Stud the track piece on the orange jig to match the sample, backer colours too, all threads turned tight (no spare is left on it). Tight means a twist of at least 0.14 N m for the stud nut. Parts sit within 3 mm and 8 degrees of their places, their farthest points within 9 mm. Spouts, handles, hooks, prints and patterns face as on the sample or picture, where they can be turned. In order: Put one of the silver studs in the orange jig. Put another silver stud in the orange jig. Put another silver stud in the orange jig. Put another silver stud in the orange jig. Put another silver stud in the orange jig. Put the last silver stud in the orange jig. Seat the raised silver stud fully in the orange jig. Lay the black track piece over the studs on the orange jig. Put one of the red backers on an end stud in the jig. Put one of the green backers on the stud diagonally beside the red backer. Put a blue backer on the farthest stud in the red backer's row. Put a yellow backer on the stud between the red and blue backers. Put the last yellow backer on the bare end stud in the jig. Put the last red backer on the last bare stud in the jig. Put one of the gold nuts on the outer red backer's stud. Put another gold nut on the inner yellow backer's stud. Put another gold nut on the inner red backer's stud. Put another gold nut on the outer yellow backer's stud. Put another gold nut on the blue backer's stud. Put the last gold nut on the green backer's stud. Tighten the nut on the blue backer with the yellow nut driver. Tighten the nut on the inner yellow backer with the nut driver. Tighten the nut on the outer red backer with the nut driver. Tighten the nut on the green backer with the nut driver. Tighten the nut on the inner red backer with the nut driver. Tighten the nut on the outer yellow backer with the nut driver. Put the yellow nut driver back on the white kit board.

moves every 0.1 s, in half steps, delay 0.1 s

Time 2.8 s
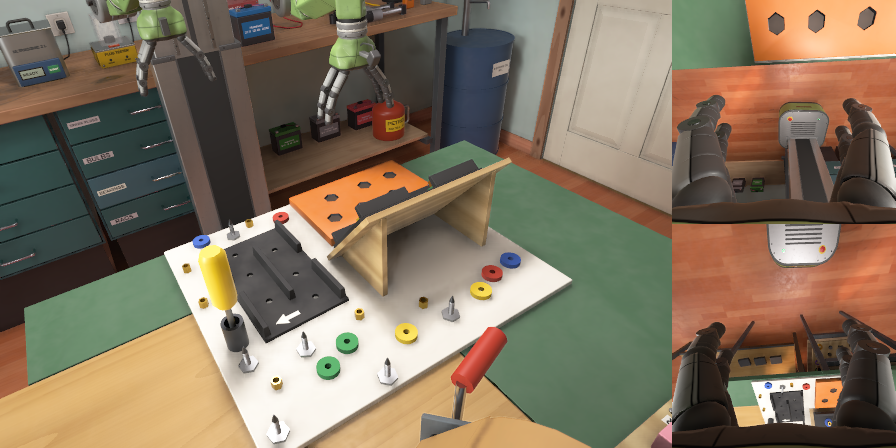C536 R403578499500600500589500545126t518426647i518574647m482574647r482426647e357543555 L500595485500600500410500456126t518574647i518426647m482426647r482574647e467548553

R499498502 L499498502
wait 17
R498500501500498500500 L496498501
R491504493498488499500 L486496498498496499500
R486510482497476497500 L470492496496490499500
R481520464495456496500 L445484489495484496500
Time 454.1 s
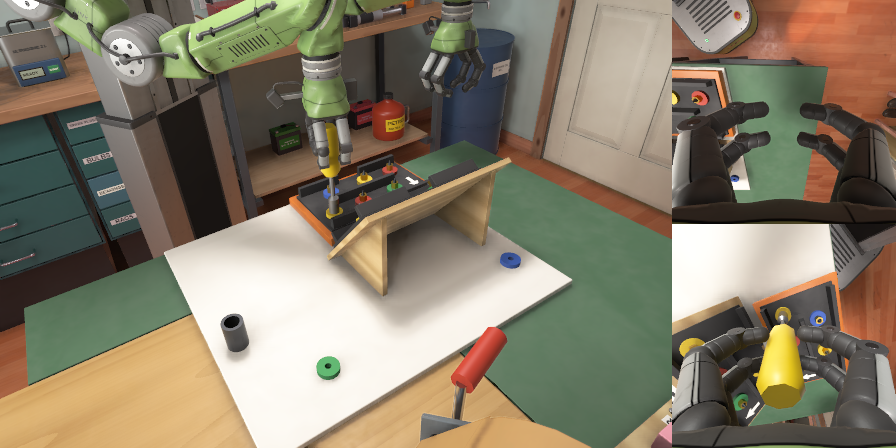C536 R486595427500600500469500595027t518478631i518521630m482521631r482479631e413547443 L552593489500600500586500551030t518523631i518477631m482478630r482523631e481542519

R497498500500388500500
R497498500500388500500
R498498501502386499500e500492500
R498500501502388499500
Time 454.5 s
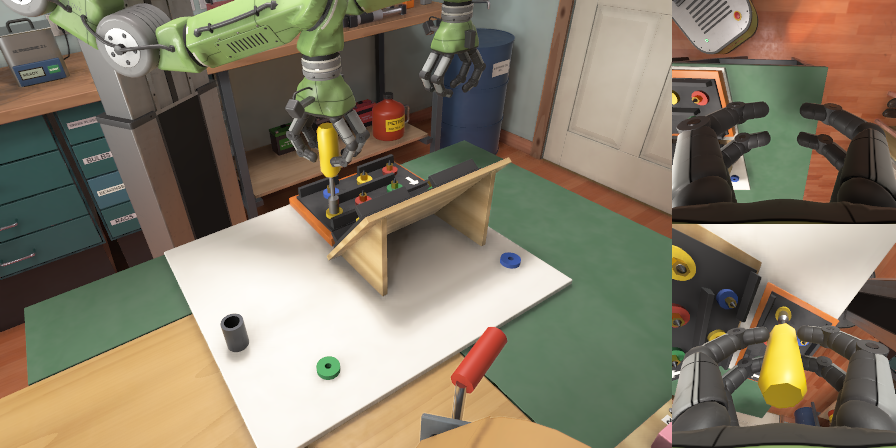C536 R486595426500600500409500542027t518478631i518521630m482521631r482479631e412543444 L552593489500600500586500551030t518523631i518477631m482478630r482523631e481542519

R497500500500388500500e500504500 Le502498499
R497498500500388500500
R498498501500388500500
R498498501500394500500
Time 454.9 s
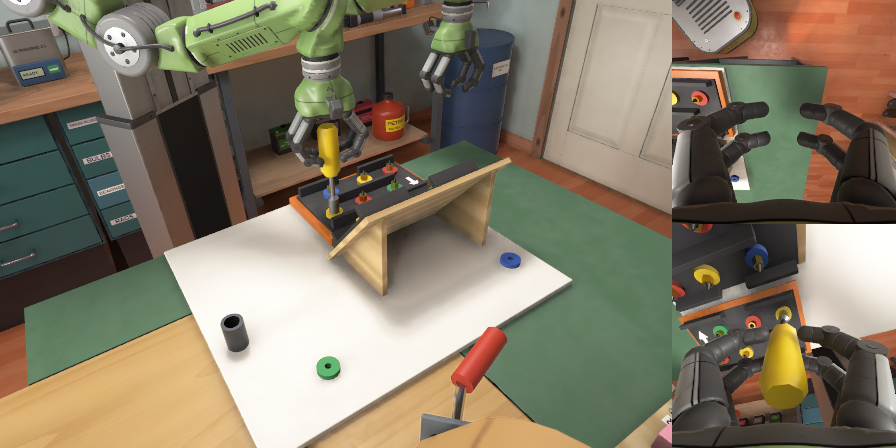C536 R486595426500600500407500463027t518478631i518521630m482521631r482479631e412543444 L552593489500600500586500551030t518523631i518477631m482478630r482523631e481542519

R497500500500402500500
R497498500500422500500
R498500501500444500500
R498500501502470499500
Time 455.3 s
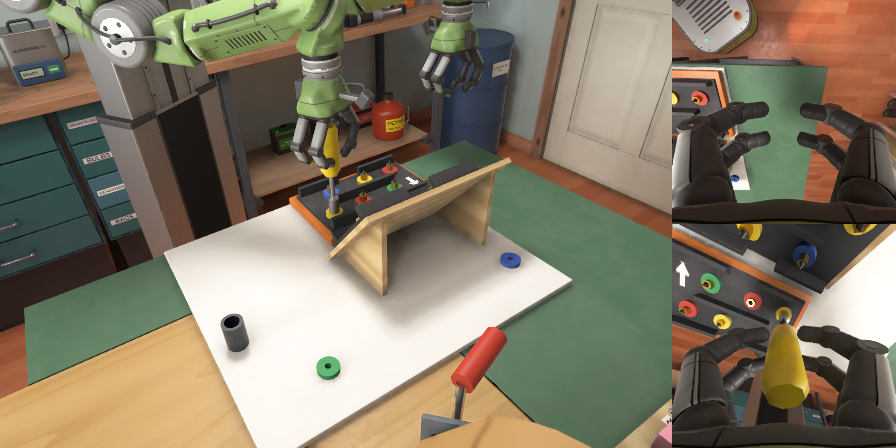C536 R486595426499600499448499415027t518478631i518521630m482521631r482479631e412540444 L552593489500600500586500551030t518523631i518477631m482478630r482523631e481542519

hold
hold
hold
Rt500506500i500495500m500495500r500506499
R498500501
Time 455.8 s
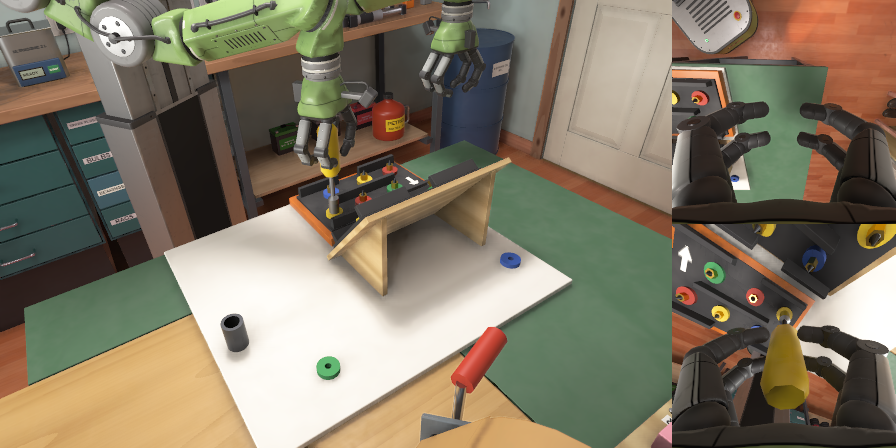C536 R486595426500600500455500411027t518479631i518521630m482521631r482479631e411539444 L552593489500600500586500551030t518523631i518477631m482478630r482523631e481542519

Ri500495500m500495500
R497500500t500503500i500495500m500495500r500505500e502508499
R497500500500510500500t500497500i500498500m500499500r500504500
R497500500500524500500t500503497i500492496m500492495r500508496
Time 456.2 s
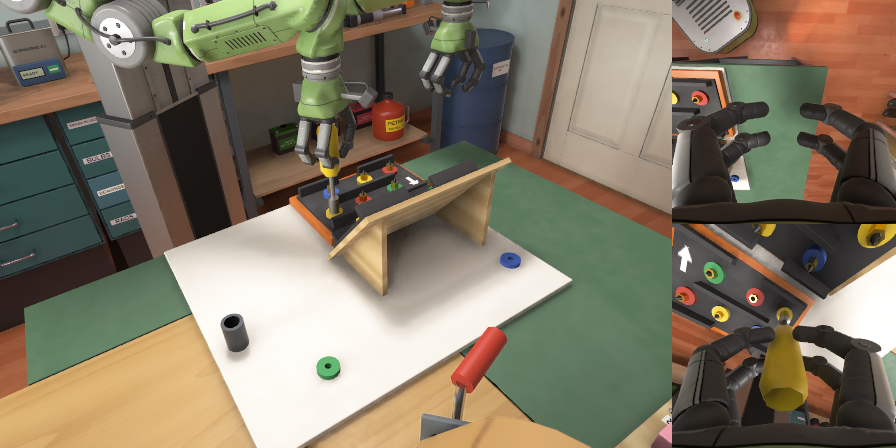C536 R486595426500600500454500411016t518484631i518516631m482516631r482485631e411540444 L552593489500600500586500551030t518523631i518477631m482478630r482523631e481542519

R498500501500548500500t500509494i500484490m500483490r500516490
R498500501500568500500t500512493i500481488m500480488r500519487
R498500501498590501500t500510495i500483490m500483490r500517489
R498500501498606501500t500511493i500481488m500481488r500519487
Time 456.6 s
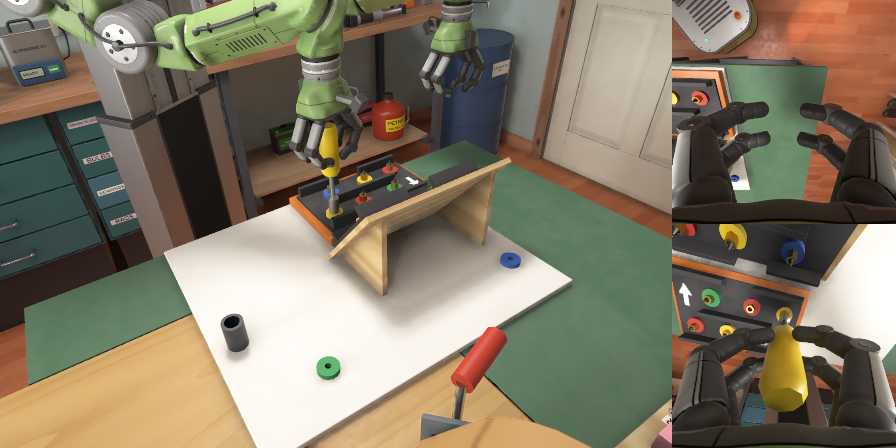C536 R486595426500600500424500435016t518484630i518516631m482515630r482485631e412542444 L552593489500600500586500551030t518523631i518477631m482478630r482523631e481542519

R498500501499612498500t500512492i500479486m500479486r500521485
R497500500499614498500t500513492i500478485m500478485r500522485
R496498501500614500500
R498498501500616500500
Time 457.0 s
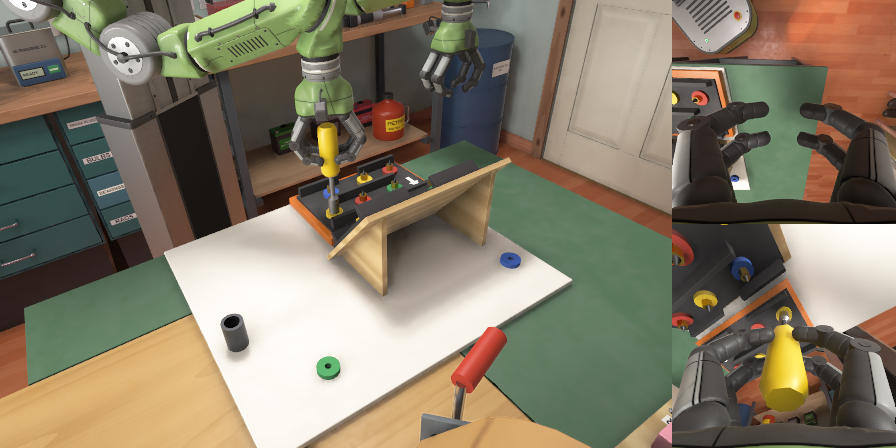C536 R486595426500600500401500511016t518484630i518516631m482516630r482485631e412547444 L552593489500600500586500551030t518523631i518477631m482478630r482523631e481542519

R498500501500616500500
R498500501500614500500
R497500500500614500500
R497500500500610500500
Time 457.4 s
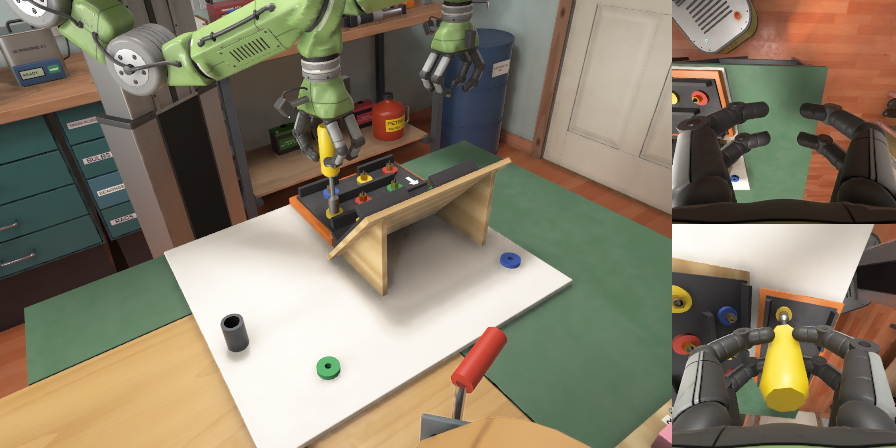C536 R486595426500600499441501581016t518484630i518516631m482516630r482485631e413551443 L552593489500600500586500551030t518523631i518477631m482478630r482523631e481542519

R498498501501592502500
R498498501501572502500e504502499
R498500501500564500500
R497500503500560500500
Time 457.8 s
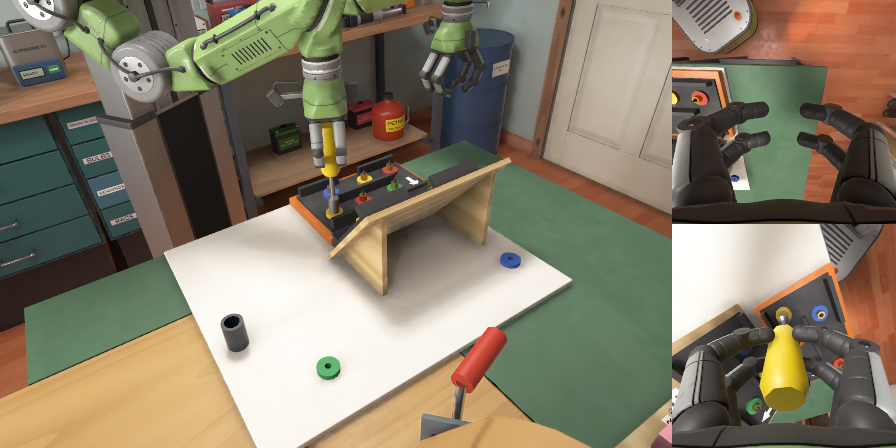C536 R486595426500600500500500600016t518484630i518516631m482516630r482485631e414554443 L552593489500600500586500551030t518523631i518477631m482478630r482523631e481542519

R497498503500560500500
R497498500500560500500
R498500501500560500500e503498497
R498500501500560500500
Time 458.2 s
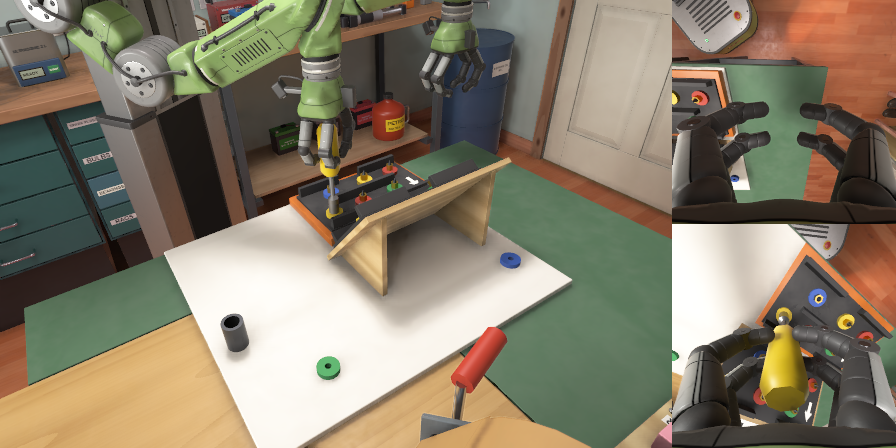C536 R486595426500600499543501590016t518484630i518516631m482516630r482485631e414556443 L552593489500600500586500551030t518523631i518477631m482478630r482523631e481542519

R497498503500560500500e500494500 Le502500499
R497498503500562500500
R498500501500562500500
R498498501502560499500
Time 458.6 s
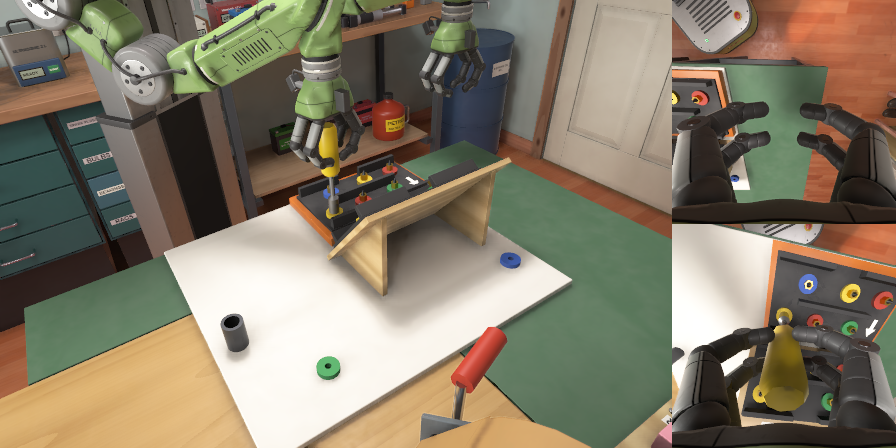C536 R486595426500600499577501564016t518484630i518516631m482516630r482485631e414555443 L552593489500600500586500551030t518523631i518477631m482478630r482523631e481542519

R498498501502560499500
R498498501500558500500
R497498503500546500500
R497498503500532500500
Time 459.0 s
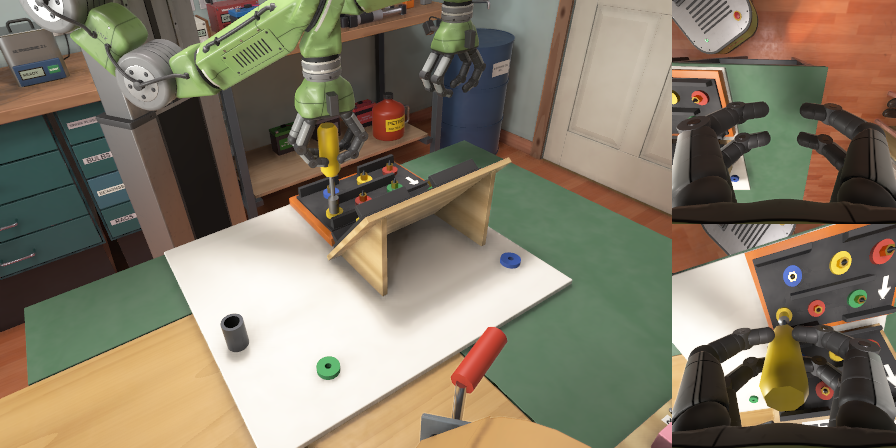C536 R486595426500600500596500528016t518484630i518516631m482516630r482485631e415557443 L552593489500600500586500551030t518523631i518477631m482478630r482523631e481542519

R498498501500524500500
R498498501500522500500m500479486r500521486
R498498501500494500500
hold
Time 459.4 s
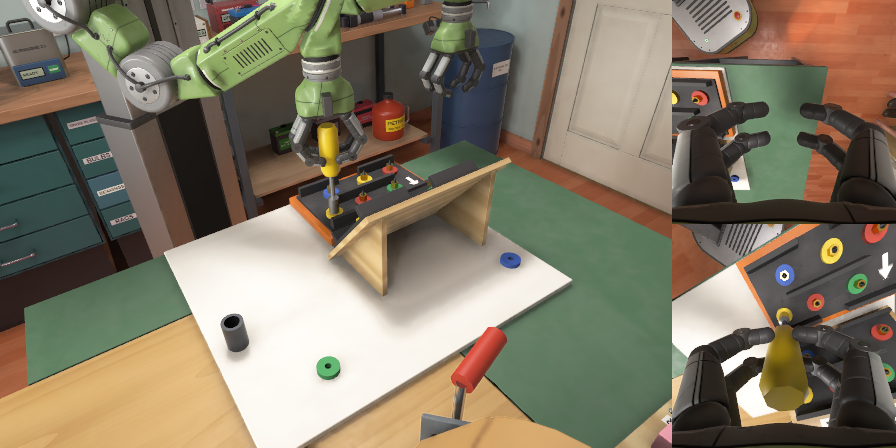C536 R486595426500600500599500513016t518484630i518516631m482516630r482485631e416558443 L552593489500600500586500551030t518523631i518477631m482478630r482523631e481542519

hold
hold
hold
R497498500502494499500t500512493i500479486m500480488r500520488
R496496501502488499500t500510494i500482488m500482490r500518490
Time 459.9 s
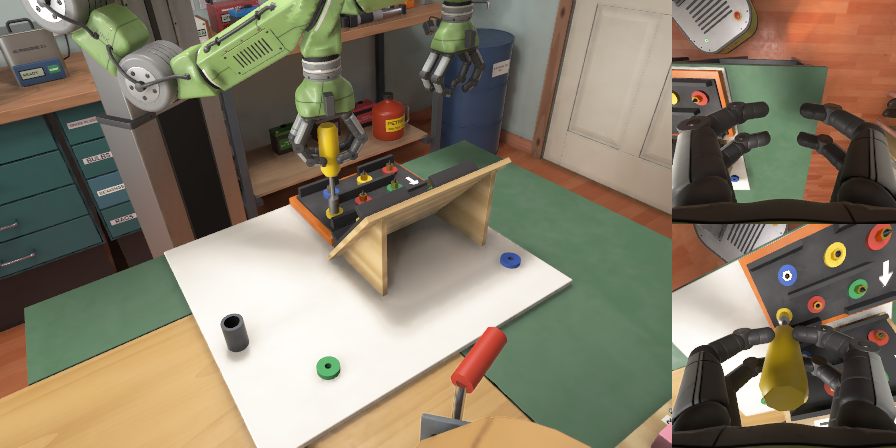C536 R486595426499600500598501519016t518484630i518516631m482515630r482485631e416558443 L552593489500600500586500551030t518523631i518477631m482478630r482523631e481542519

R496492501t500509495i500483490m500484491r500516491
R497488500500496500500t500508495i500484490m500485492r500515492e498484501 Le502502499
R498482501i500485491m500486492r500514492
R498474501i500486491r500513492
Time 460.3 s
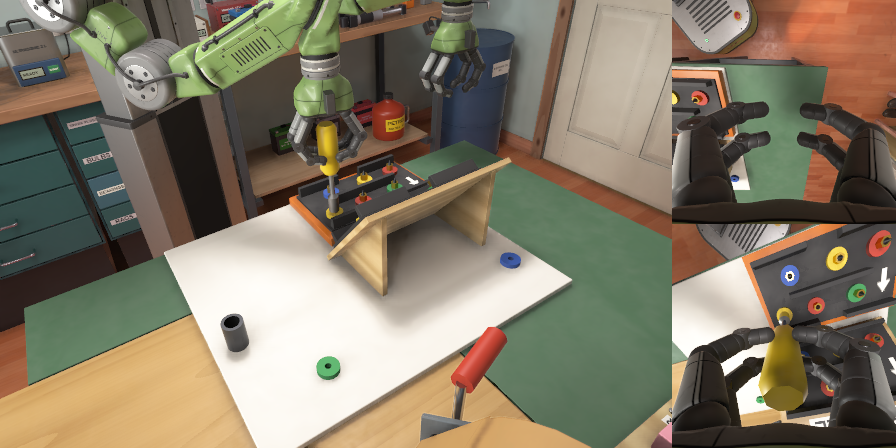C536 R486594426500600500597500525016t518484630i518516631m482515630r482485631e415556443 L552593489500600500586500551030t518523631i518477631m482478630r482523631e481542519

R497468503t500507496m500487493r500513493
R497462497500504500500i500487492
R492464481500518500500m500488493r500512493
R487468459500538500500
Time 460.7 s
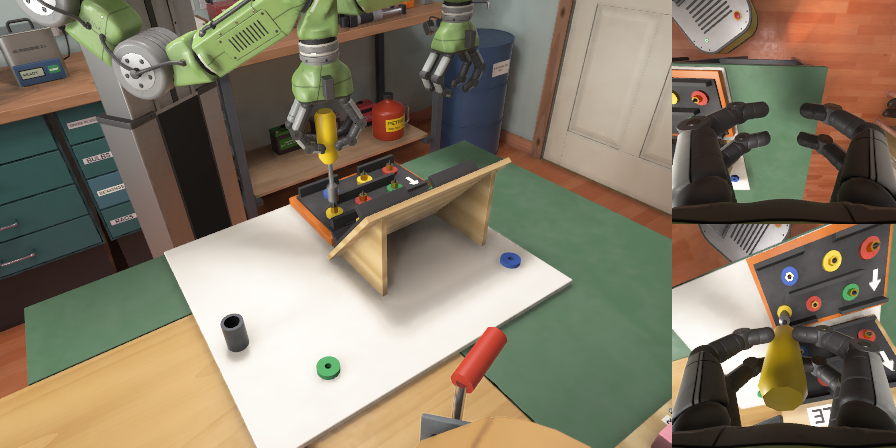C536 R486588426500600500597500524016t518484630i518516631m482515630r482485631e416552443 L552593489500600500586500551030t518523631i518477631m482478630r482523631e481542519

R485482432500562500500
R483498410500582500500
R482508398500588500500
R480508394500588500500
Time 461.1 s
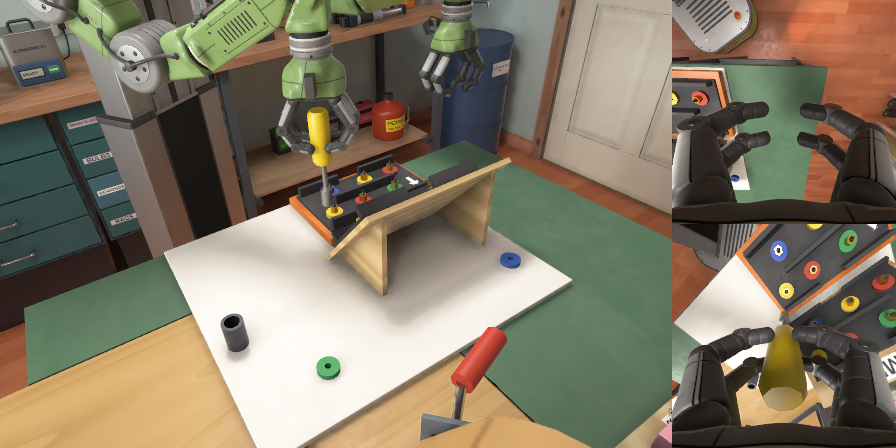C536 R483584413500600501599500483016t518484630i518516631m482515630r482485631e417550440 L552593489500600500586500551030t518523631i518477631m482478630r482523631e481542519

R468504399498582501500
R455500402497578500500
R443498410497574500500
R434496414497574500500
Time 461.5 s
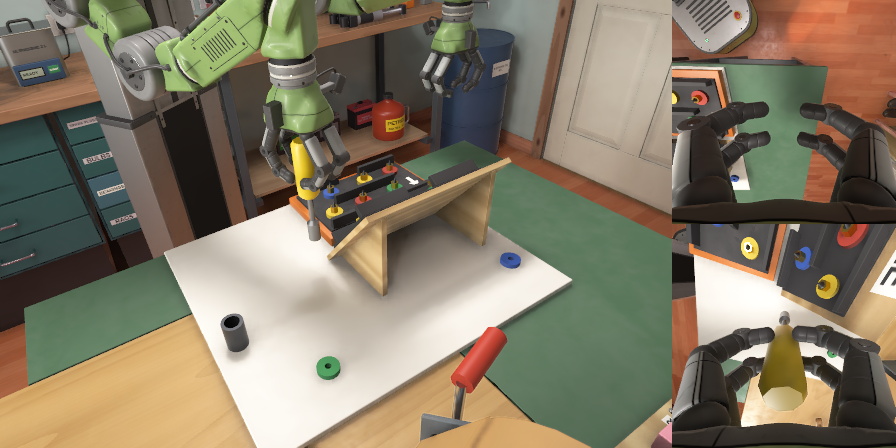C536 R478586391500600501571501430016t518484630i518516631m482515630r482485631e420551434 L552593489500600500586500551030t518523631i518477631m482478630r482523631e481542519

R428494419498576501500
R425494422498578501500
R425494422498580501500
R430496423498580501500
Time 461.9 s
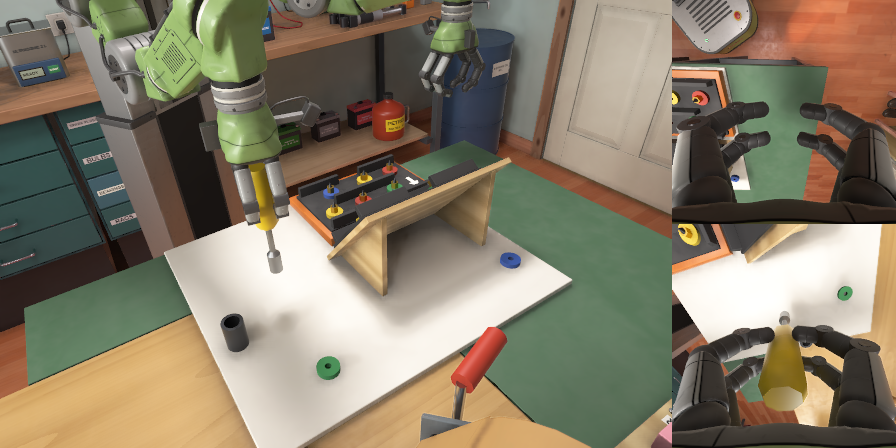C536 R463585374500600501523501403016t518484630i518516631m482515630r482485631e418550429 L552593489500600500586500551030t518523631i518477631m482478630r482523631e481542519

R444504432498570501500
R460514445498554501500
R478518467498532501500
R490520488498514501500
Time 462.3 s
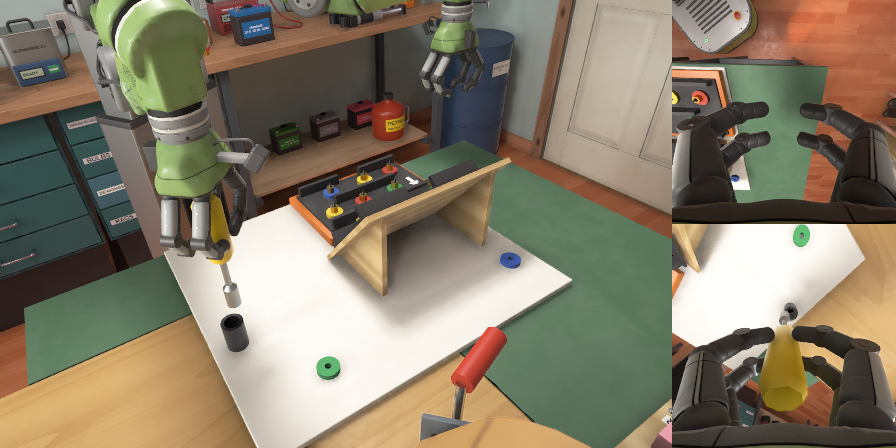C536 R451586359500600501473501404016t518484630i518516631m482515630r482485631e417551422 L552593489500600500586500551030t518523631i518477631m482478630r482523631e481542519

R497516500
R498510504
R500502503
R498502501
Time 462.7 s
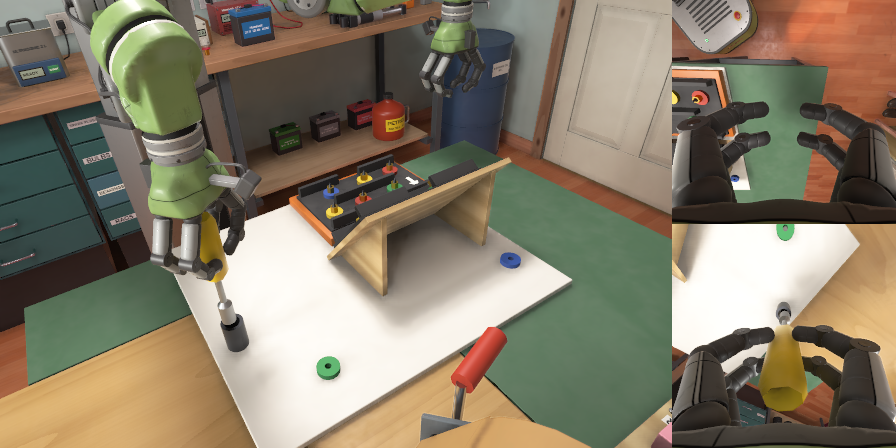C536 R450590357500600500467500406016t518484630i518516631m482515630r482485631e417555421 L552593489500600500586500551030t518523631i518477631m482478630r482523631e481542519

R498500501
hold
hold
hold
Rm500489494r500511494
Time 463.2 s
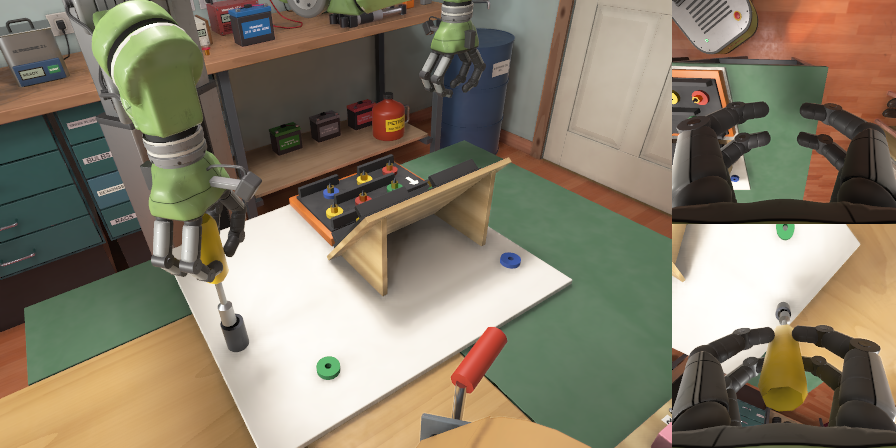C536 R450591357500600500467500406016t518484630i518516631m482515630r482485631e417555421 L552593489500600500586500551030t518523631i518477631m482478630r482523631e481542519

hold
R500496503
hold
R498498504
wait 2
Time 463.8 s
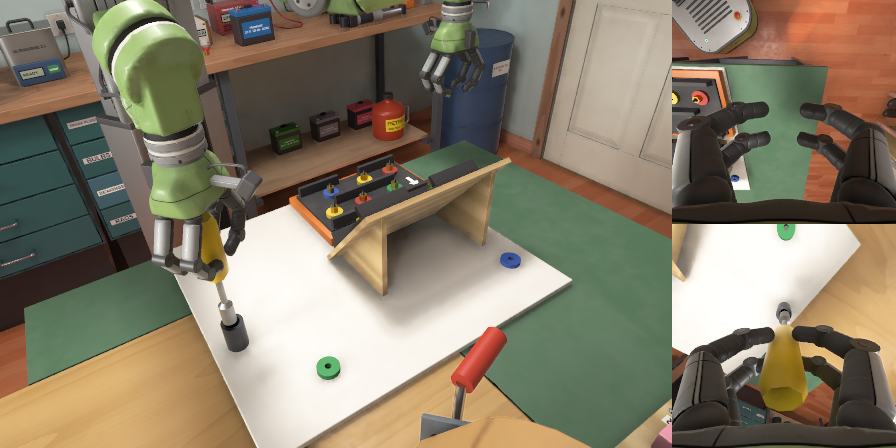C536 R450591357500600500467500406016t518484630i518516631m482515630r482485631e417555422 L552593489500600500586500551030t518523631i518477631m482478630r482523631e481542519

R498500504500500497500
R498502504
R498504504
R498508504
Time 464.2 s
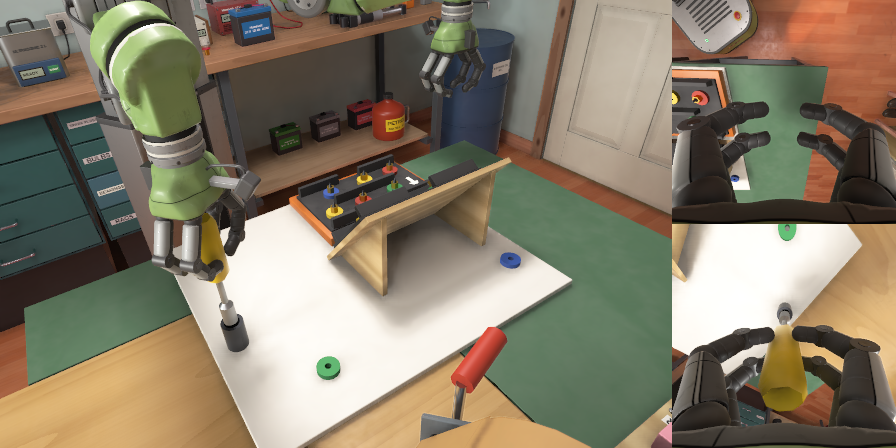C536 R450591358501600500467501406016t518484630i518516631m482515630r482485631e417556422 L552593489500600500586500551030t518523631i518477631m482478630r482523631e481542519

R500510503
R498508501
R497510503
hold
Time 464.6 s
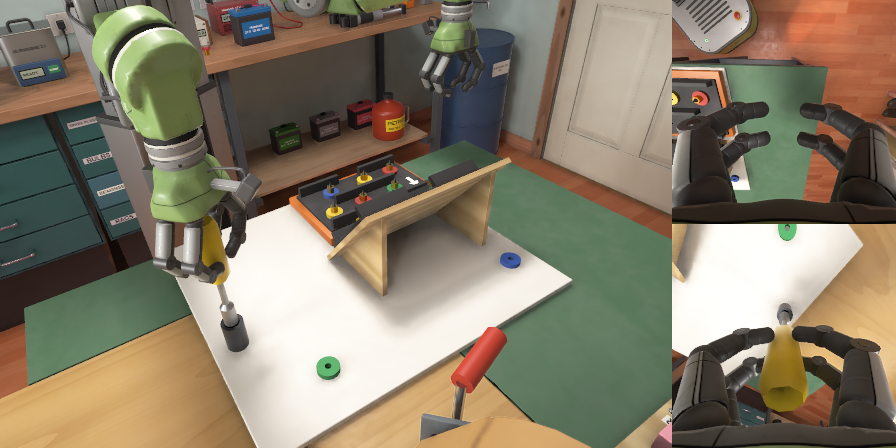C536 R450592358501600500467500406017t518483630i518516631m482515630r482485630e417556422 L552593489500600500586500551030t518523631i518477631m482478630r482523631e481542519

hold
R500510500
R501508502503500500500
R500504503
R498502504
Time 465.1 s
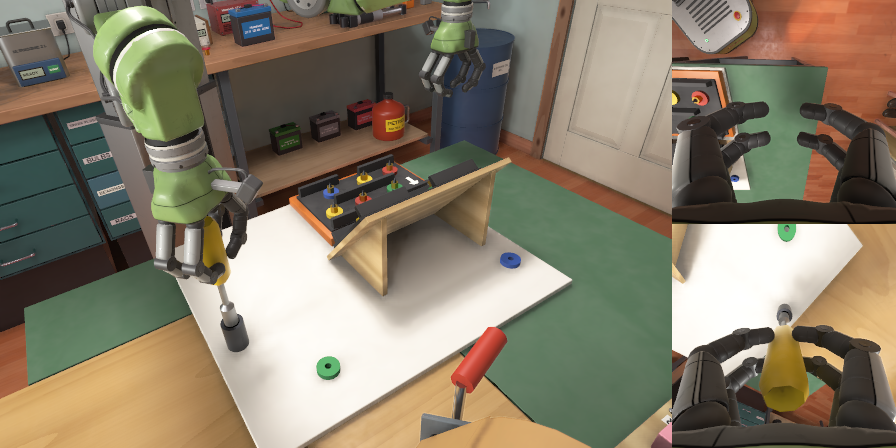C536 R451592358501600500467501406017t518483630i518516630m482516630r482485630e417556422 L552593489500600500586500551030t518523631i518477631m482478630r482523631e481542519

R497500503
hold
hold
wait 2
R498500501499500498500
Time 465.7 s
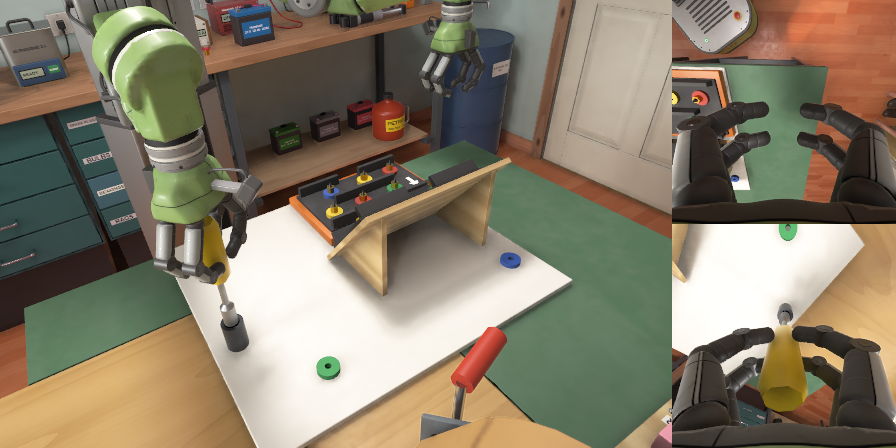C536 R450592358501600501467501406017t518483630i518516630m482515630r482485630e417556422 L552593489500600500586500551030t518523631i518477631m482478630r482523631e481542519

R497500503499500496500
R497502503
R497508503
R498512501
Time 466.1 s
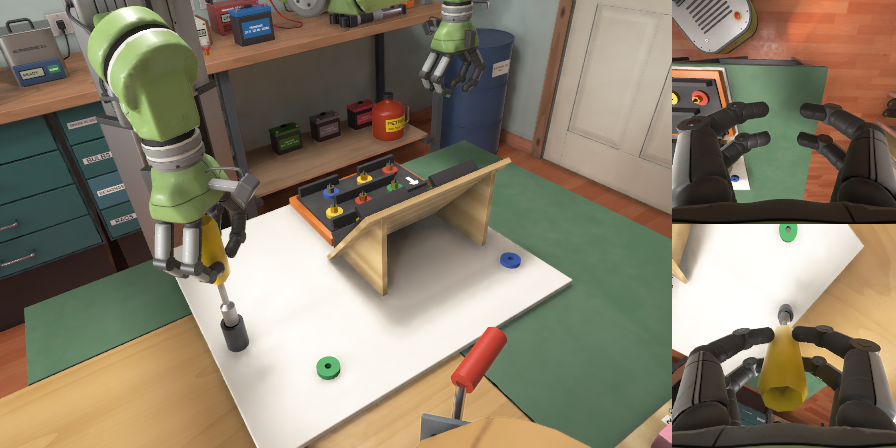C536 R450592358503600501467502406017t518483630i518516630m482515630r482485630e416557422 L552593489500600500586500551030t518523631i518477631m482478630r482523631e481542519

R498516501
hold
R498516504
Rt500506497i500488494m500488495r500512494
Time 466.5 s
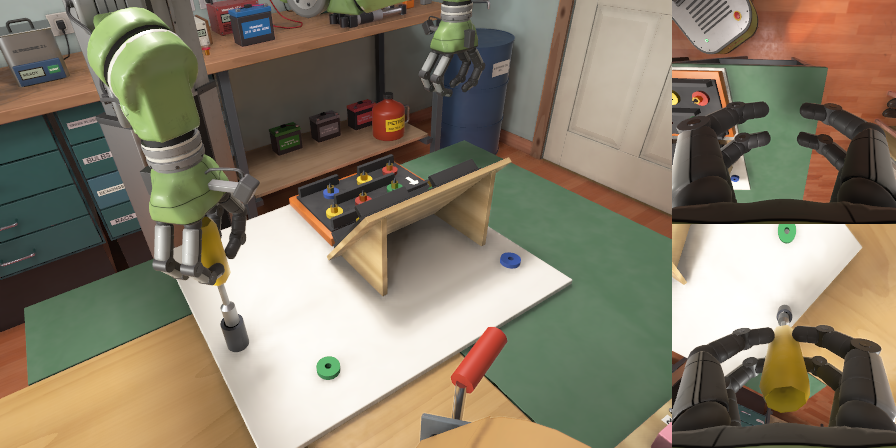C536 R450592357503600500467501406017t518484629i518516630m482516629r482485630e416557422 L552593490500600500586500551030t518523631i518477631m482478630r482523631e482542519

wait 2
R497510503
R497504500
R497500500
R498496501
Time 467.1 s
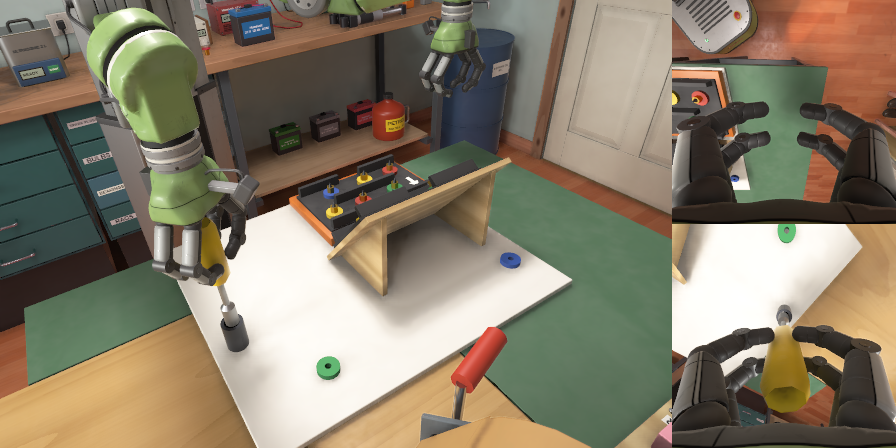C536 R450592357503600500467501406017t518484629i518516630m482516629r482485630e417557421 L552593489500600500586500551030t518523631i518477631m482478630r482523631e482542519

hold
R498494504
hold
R498496501
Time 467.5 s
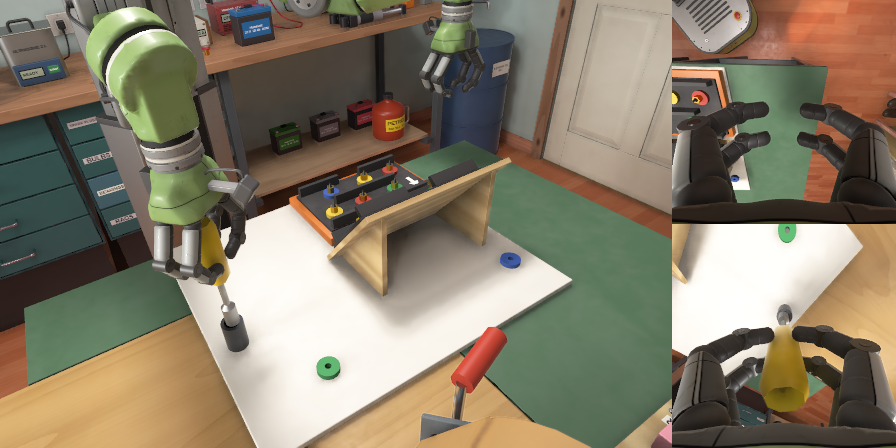C536 R450592357503600501467502406017t518483630i518516630m482515630r482485630e416557422 L552593489500600500586500551030t518523631i518477631m482478630r482523631e481542519

hold
hold
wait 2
R498498504497500503500
R499498506495500504500
